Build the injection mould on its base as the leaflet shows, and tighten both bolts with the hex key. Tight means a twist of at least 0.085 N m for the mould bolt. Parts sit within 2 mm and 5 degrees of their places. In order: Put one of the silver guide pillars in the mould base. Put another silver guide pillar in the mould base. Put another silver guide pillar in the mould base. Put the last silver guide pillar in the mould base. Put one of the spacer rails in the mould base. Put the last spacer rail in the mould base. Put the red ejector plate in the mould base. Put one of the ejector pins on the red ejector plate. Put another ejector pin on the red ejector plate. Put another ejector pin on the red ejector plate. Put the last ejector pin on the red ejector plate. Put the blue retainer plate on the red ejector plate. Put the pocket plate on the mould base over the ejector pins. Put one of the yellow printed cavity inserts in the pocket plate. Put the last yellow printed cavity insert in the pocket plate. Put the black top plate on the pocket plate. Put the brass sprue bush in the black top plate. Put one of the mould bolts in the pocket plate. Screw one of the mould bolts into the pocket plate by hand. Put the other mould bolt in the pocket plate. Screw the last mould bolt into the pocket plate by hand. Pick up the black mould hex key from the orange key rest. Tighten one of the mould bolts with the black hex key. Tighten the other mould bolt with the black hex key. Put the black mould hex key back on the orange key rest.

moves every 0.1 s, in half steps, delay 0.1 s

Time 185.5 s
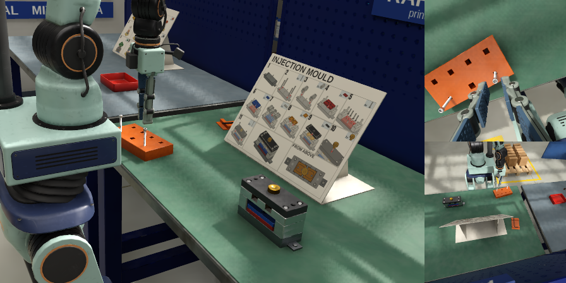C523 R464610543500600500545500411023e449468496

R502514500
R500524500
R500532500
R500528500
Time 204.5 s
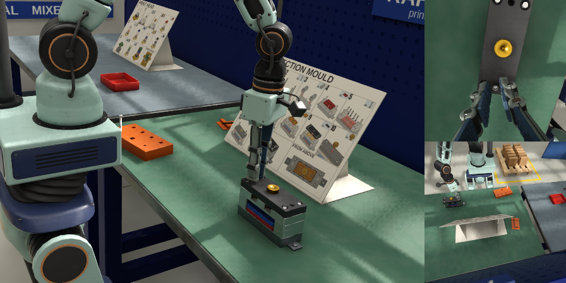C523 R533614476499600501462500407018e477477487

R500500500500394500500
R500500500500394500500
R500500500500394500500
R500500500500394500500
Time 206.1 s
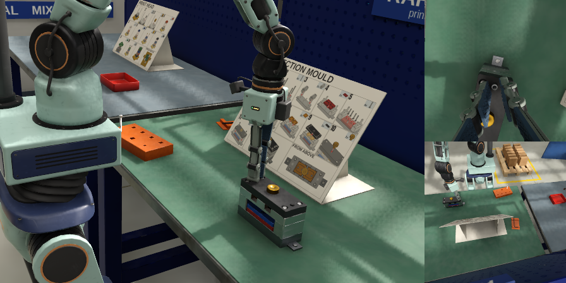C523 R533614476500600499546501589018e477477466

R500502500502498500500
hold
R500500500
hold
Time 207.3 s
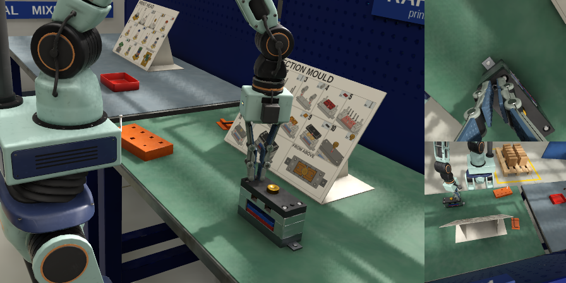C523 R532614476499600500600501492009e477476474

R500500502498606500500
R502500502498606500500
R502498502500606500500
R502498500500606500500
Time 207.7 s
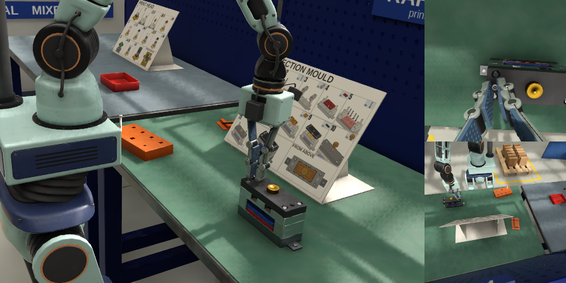C523 R532614476499600500564501423009e477477480

R502498500500606500500
R502498500500606498500
R502498500500606498500
R502498500500606500500
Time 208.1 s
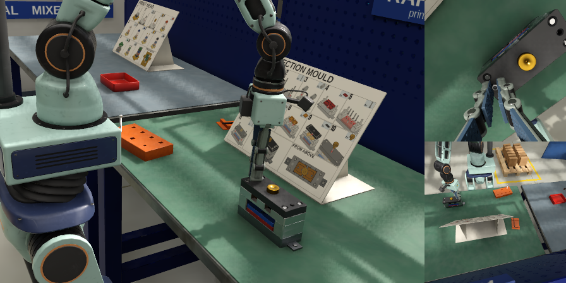C523 R532614476499600501488501401009e477477485

R502498500500608500500
R502498500498608500500
R502498498498606500500
R502498498500606500500
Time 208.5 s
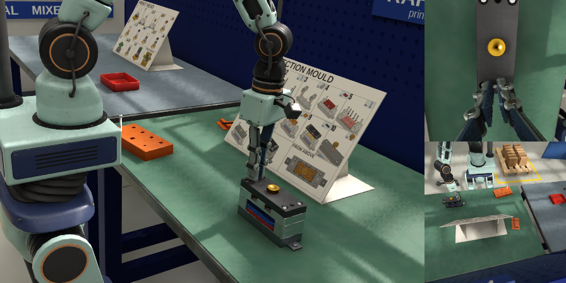C523 R532614476499600501420500440009e477478492

R502498498500606498500
R502498498498606498500
R502498498498606500500
R502498498500606500500
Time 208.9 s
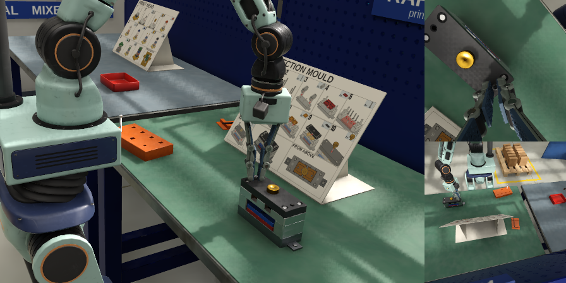C523 R532614476500600501401500516009e477479499

R501498496498606498500
R501498496498606500500
R501498496498594500500
R499498496498554498500
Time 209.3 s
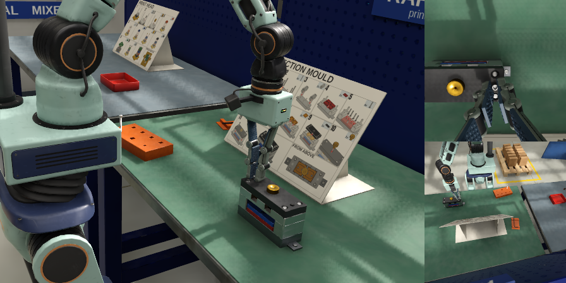C523 R533614476500600500440500580009e478482507

R499498496500504498508
R499498496500448500500
R500498498500408500500
R498500502500394500500
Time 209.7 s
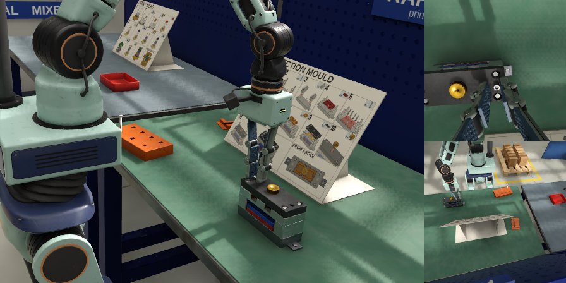C523 R533614476501600501420501560017e477481503

R498500500500392500500
R500500500500394500500
R500500500500394500500
R500500500500394500500
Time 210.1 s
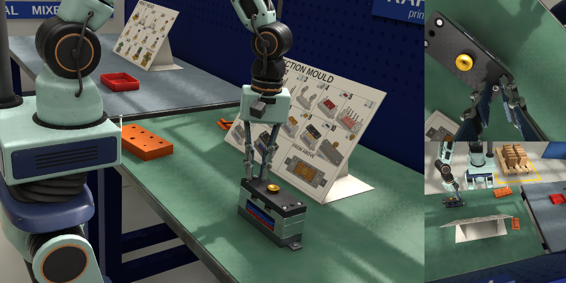C523 R533614476501600501402501482017e477478495

R500500502500394502500
R500500502500394502500
R500500500500394500500
R500500500500394500500
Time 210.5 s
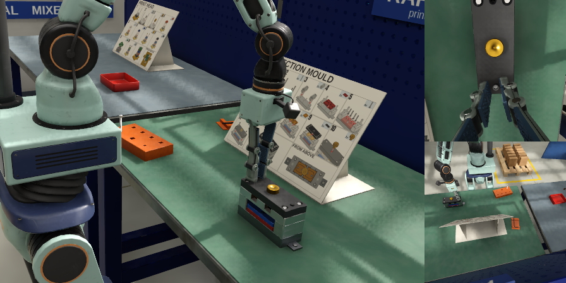C523 R533614476500600501444500417017e477477489

R500500500500394500500
R500500500502394500500
R500500500502394500500
R500500500500392500500e500500482
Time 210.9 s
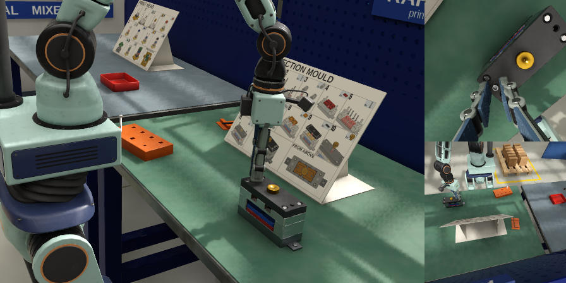C523 R533614476499600501522501402017e477476482

R500500500500394500500
R500500502500394500500
R500500500500394500500
R500500500500394500500
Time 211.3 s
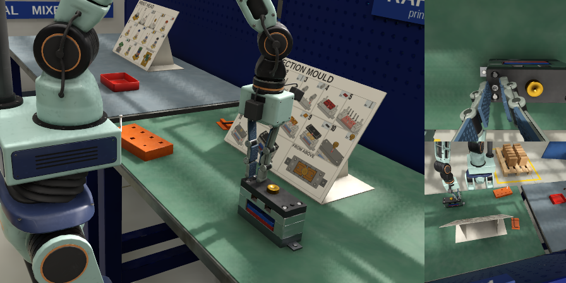C523 R533614476499600500586500448017e477476478

R500500500500394500500
R500500500500392500500
R500500500500394500500
R500500500500394500500
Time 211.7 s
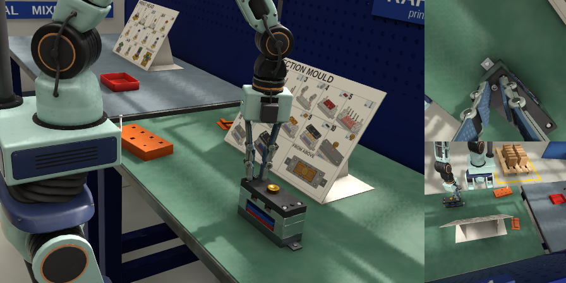C523 R533614476500600499597501526017e477476472

R498500500500394500500
R498500500500394500500
R500500500500408500500
R500500500500446500500
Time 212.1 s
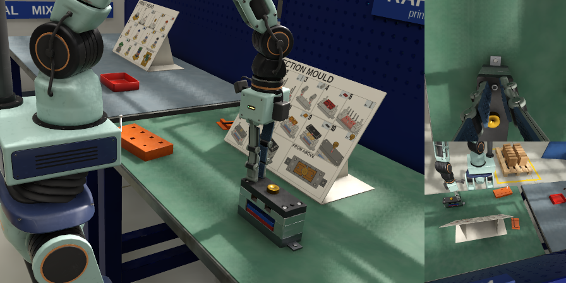C523 R533614476501600499551501586017e476477467

hold
hold
hold
R500500500500514500491
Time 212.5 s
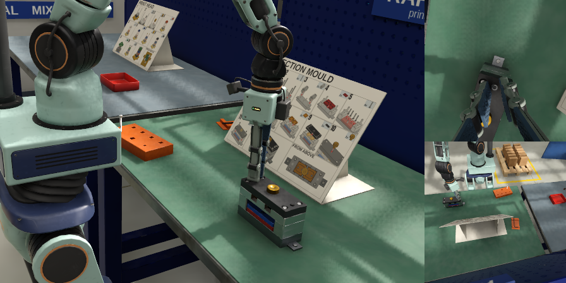C523 R532614476501600499545501589017e476477466

R500500500500554500500
R500500500500590500500
R500500500500604500500
R502500500500608500500
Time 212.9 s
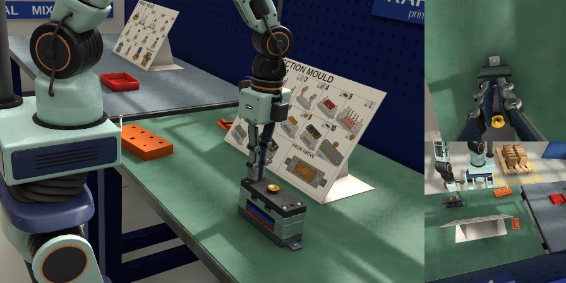C523 R532614476500600499586501551009e476476470

R502502500500606500500
R500502500500606500500
R500502500500606500500
R500502500500606500500
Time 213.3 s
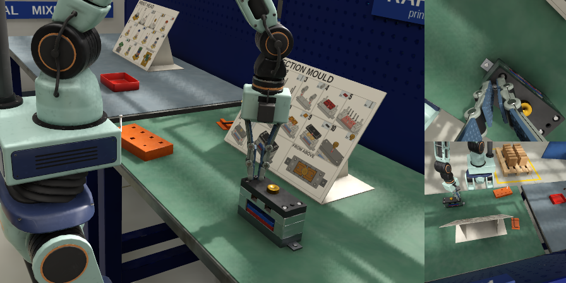C523 R532614476499600499596501472009e477476476

R502502500500606500500
R502502500500606500500
R502502500498606500500
R502502500498606500500
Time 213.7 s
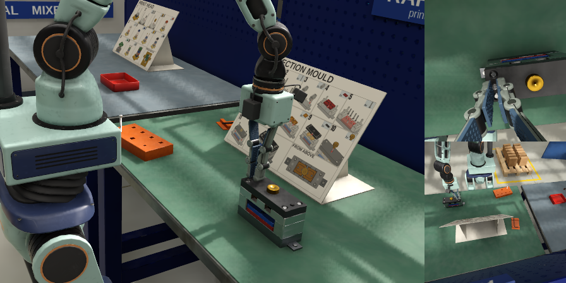C523 R532614476499600500546501411009e477477481

R502502500500606500500
R502502500500606500500
R502502500500606500500
R502502500500606500500
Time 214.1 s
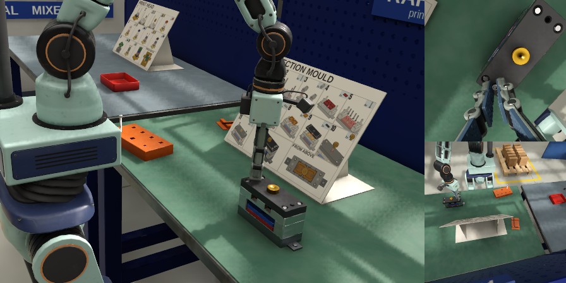C523 R532614476499600501468501405009e477477487

R502502500498604500500
R502502500498606500500
R502502498498608498500
R502502498500608498500
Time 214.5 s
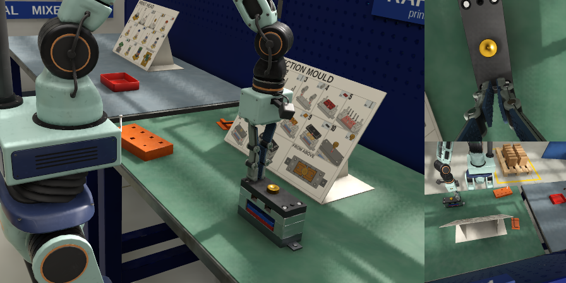C523 R532614476500600501410500457009e477478493

R502502498500606500500
R502502498498604500500
R502502498498606500500
R502502498498606498500
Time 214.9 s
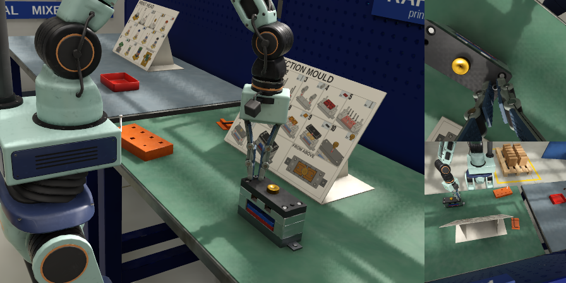C523 R532614476500600501406500535009e477480500

R502502498498608498500
R502502498498594500500e502518544
R502502498500552500500
R502502498500516500509
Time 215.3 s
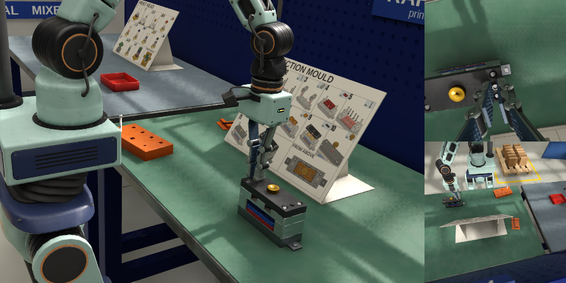C523 R532614476501600500446500584009e477483508

hold
R500502498
hold
R498500500
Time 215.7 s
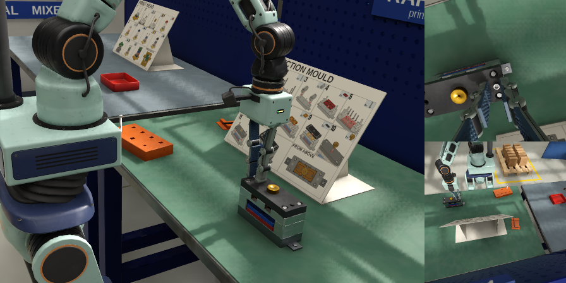C523 R533614476501600500447500585018e478483508

hold
hold
R500490500
R496480503500496500500
R484472516500484500500
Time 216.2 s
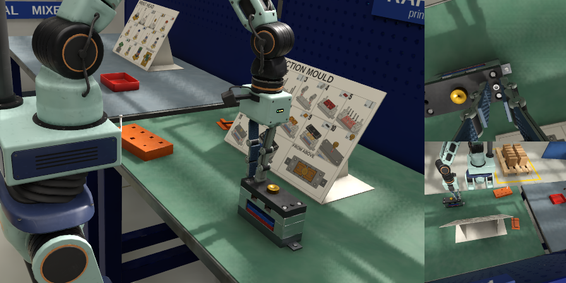C523 R533612476501600500446500584018e476482508

R466470533500468500505
R443478558498444500500
R425488576498426500500
R415494586500416500500
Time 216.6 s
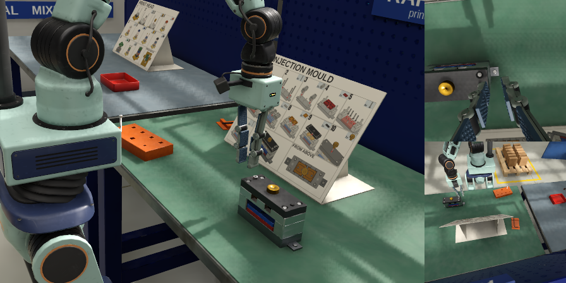C523 R523607486501600500422501562023e461474504

R413496586500414500500
R411496588500410502500
R409498591500410502500
R411500588500414502500
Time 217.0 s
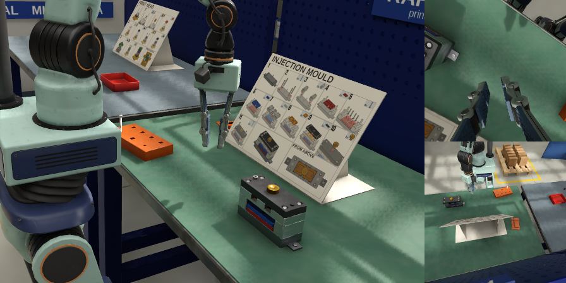C523 R504606505502600500400502500023e446468496

R411500588500414502500
R413498588500414502500
R411498588500414502500
R411500588500414502500
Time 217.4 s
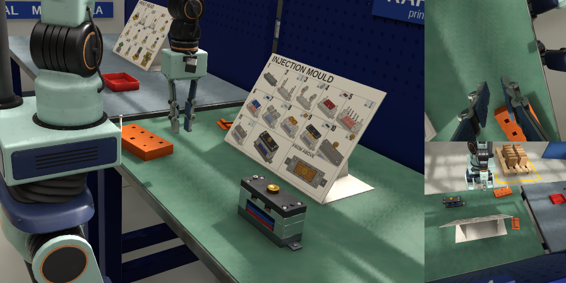C523 R484606525502600500421501438023e440466493

R413500588501414504500
R413500588501414504500
R411500588501414504500
R409500591503414504500
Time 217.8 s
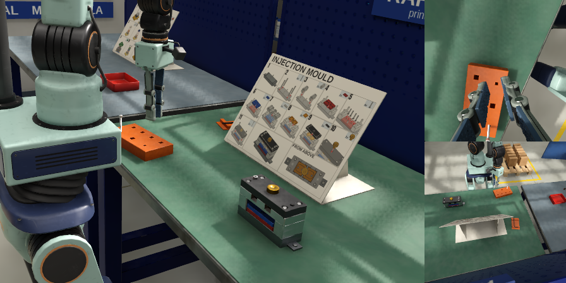C523 R465606544502600499476500403023e436467499

R413502588501416504500
R426508578500426502500
R440514562500442502500
R463518537503466504500e489512536
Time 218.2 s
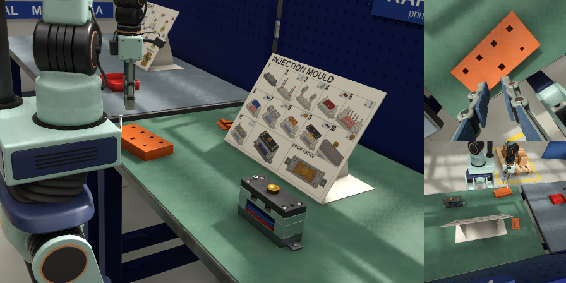C523 R447607562501600500535499406023e433470509

R484516516503486504500
R497510506502496502500
hold
R502500500500500500500
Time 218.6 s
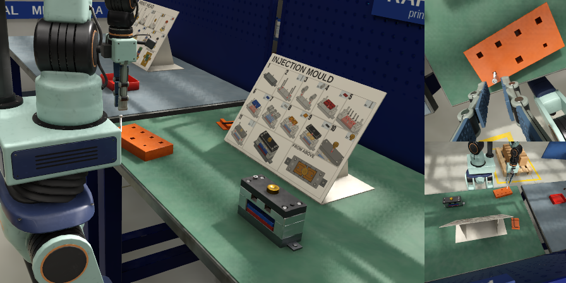C523 R444610566500600501546500411023e432471512

hold
R500500500
R500506500
R500514500
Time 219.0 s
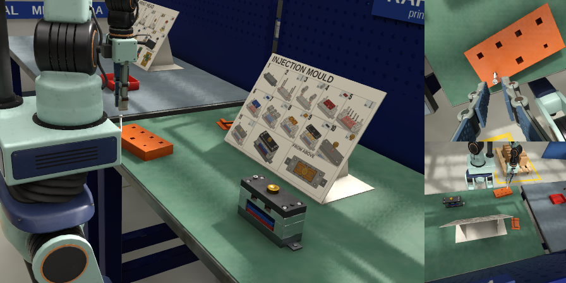C523 R444610566500600500546500411023e432472512

R500526500
R500534500
R500528500
R500518500
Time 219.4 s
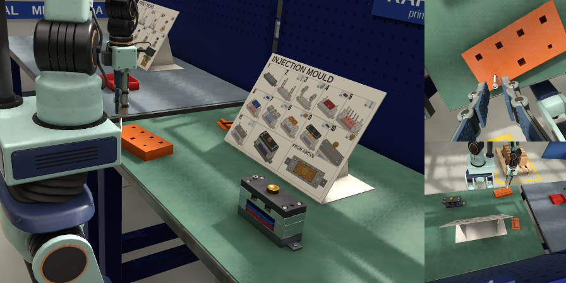C523 R444617566500600500546500411023e432474518

R500508498
hold
hold
R500500500498502500477
hold
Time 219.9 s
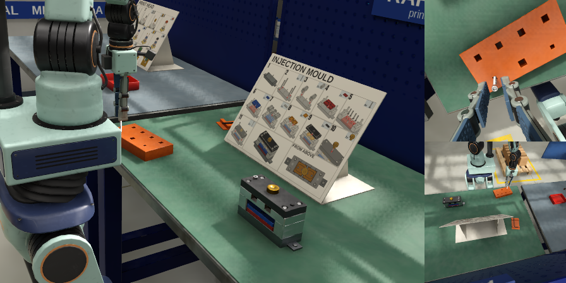C523 R444618566500600500546500411023e432474519

R500500502500500500500
hold
hold
hold
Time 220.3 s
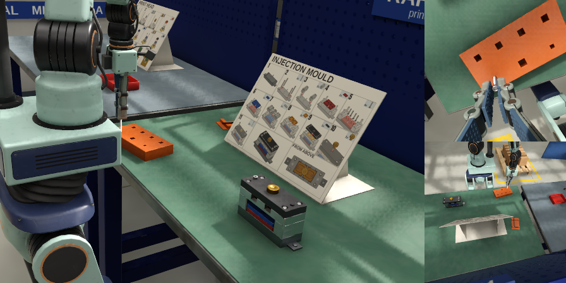C523 R444618566500600500545500411009e432475519

R500490500
R500478500
R500458500
R500440500
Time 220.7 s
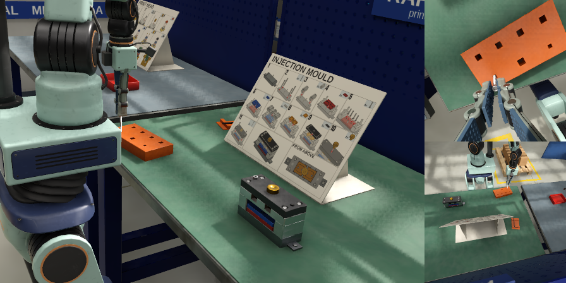C523 R444613566500600500545500411009e432472514

R502422498
R510414497500496500500
R535424487498488500500
R564444477498478500500
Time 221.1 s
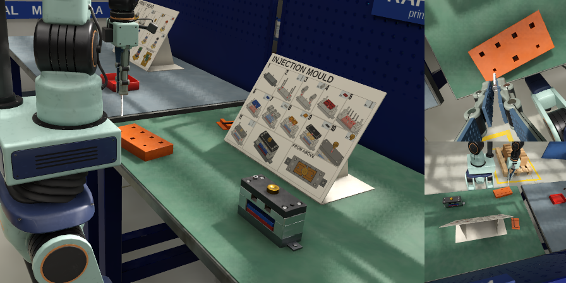C523 R447595564500600500549500413009e433467500

R593472468500468500500
R612492459500462500500
R619500456498458498500
R620502458498458498500
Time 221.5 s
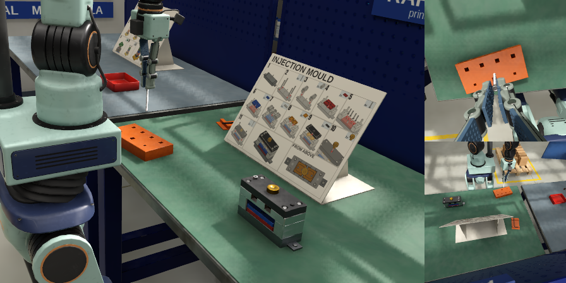C523 R470591556499600500571501429009e438467495

R621502456500458498500
R621500456500456498500
R621500456500456498500
R619502456500458498500
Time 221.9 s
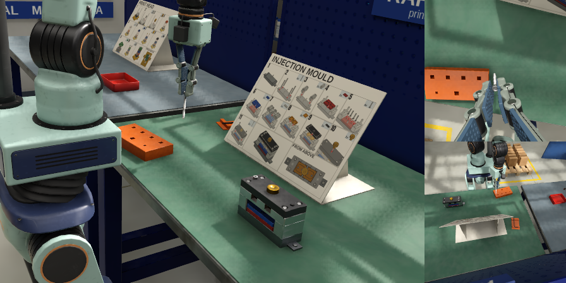C523 R496591546499600500590501455009e445468499

R619502456500458498500
R617500452500458498500
R603500440500456498500
R585500424500456498500e536510497
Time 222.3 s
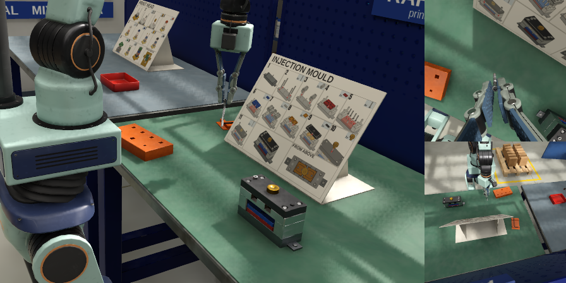C523 R521592534499600500599501486009e457472503

R560500403500458498500
R542500388500458498500
R536498378500456498500
R534498376500456498500
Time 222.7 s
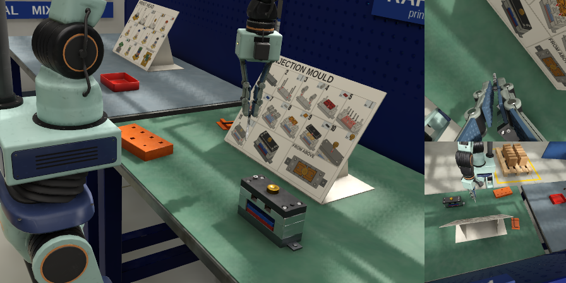C523 R532591510500600501598500518009e461472496

R532500379500458500500
R534502376498458500500
R536502376498458498500
R534500378498458498500
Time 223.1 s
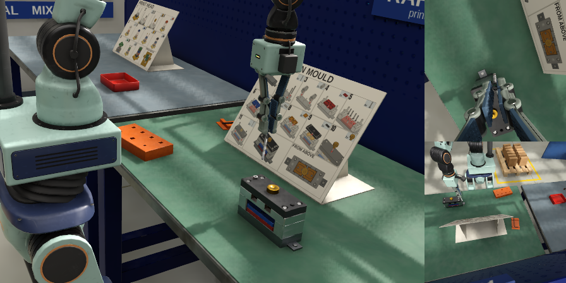C523 R540592483500600501588500548009e467472488

R532498377498456500500e536512469
R533500381500458500500e540516468
R530508395500464498500
R523514414498470498500
